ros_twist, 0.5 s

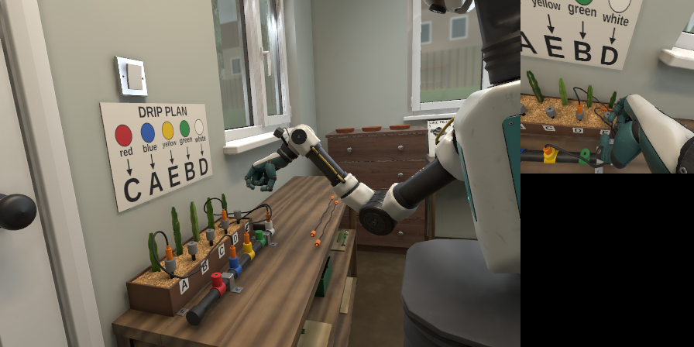R 637 -280 178, 14 44 -89, 98 -17 7, 14, tips 17 27 106, 17 67 108, 7 44 74, -10 40 66, -21 39 59. Base. Camera 165 540 409, 48 -86 -18, -88 -47 -8

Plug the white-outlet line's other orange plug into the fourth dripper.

twist: {linear: {x: -0.028, y: -0.024, z: -0.050}, angular: {x: -0.18, y: 0.05, z: 0.99}}
gripper: {position: 0.014}
thumb: {thumb_x: 0.000, thumb_y: 0.000, thumb_z: 0.000}
index: {index_x: 0.000, index_y: 0.000, index_z: 0.000}
middle: {middle_x: 0.000, middle_y: 0.000, middle_z: 0.000}
ring: {ring_x: 0.000, ring_y: 0.000, ring_z: 0.000}
little: {little_x: 0.000, little_y: 0.000, little_z: 0.000}
cmd_vel: {linear: {x: 0.000, y: 0.000}, angular: {z: 0.000}}
